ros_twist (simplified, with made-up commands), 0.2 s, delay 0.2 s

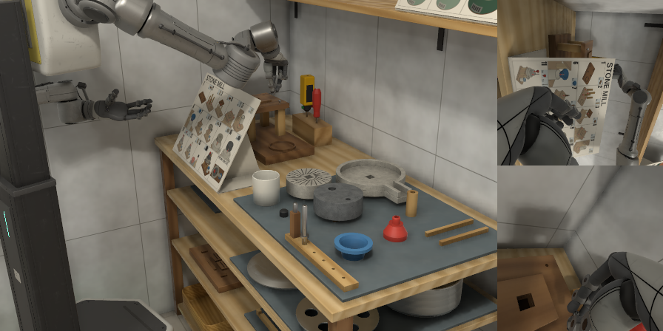R 766 -97 1003, -1 0 -100, 91 40 -1, 3, tips 17 40 134, 26 59 136, 7 59 135, -11 44 66. L 295 62 1035, 20 -85 49, -84 11 53, 104, tips 9 10 133, 25 -112 135, 6 -113 135, -11 -113 131. Base. Camera -583 -1577 1520, 59 72 -37, 76 -65 -3

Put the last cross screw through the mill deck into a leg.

right_twist: {linear: {x: 0.076, y: 0.184, z: -0.023}, angular: {x: 0.01, y: 0.00, z: 0.23}}
right_gripper: {position: 0.000}
right_thumb: {thumb_x: 0.000, thumb_y: 0.000, thumb_z: 0.000}
right_index: {index_x: 0.000, index_y: 0.000, index_z: 0.000}
right_middle: {middle_x: 0.000, middle_y: 0.000, middle_z: 0.000}
right_ring: {ring_x: 0.000, ring_y: 0.000, ring_z: 0.000}
left_twist: {linear: {x: 0.000, y: 0.002, z: 0.000}, angular: {x: 0.00, y: 0.00, z: 0.00}}
left_gripper: {position: 0.104}
left_thumb: {thumb_x: 0.000, thumb_y: 0.000, thumb_z: 0.000}
left_index: {index_x: 0.000, index_y: 0.000, index_z: 0.000}
left_middle: {middle_x: 0.000, middle_y: 0.000, middle_z: 0.000}
left_ring: {ring_x: 0.000, ring_y: 0.000, ring_z: 0.000}
cmd_vel: {linear: {x: 0.000, y: 0.000}, angular: {z: 0.00}}
